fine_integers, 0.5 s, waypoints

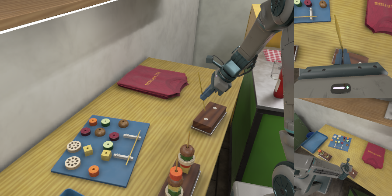R 276 -477 154, 51 -10 -85, -3 -99 11, 3. Base. Camera 312 374 657, 20 -82 -53, -97 -23 0
27595,-47656,15376,29221,12,8098,314,0,0,0

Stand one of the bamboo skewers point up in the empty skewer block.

22515,-51677,14117,27487,-4854,11061,0,-26,0,3
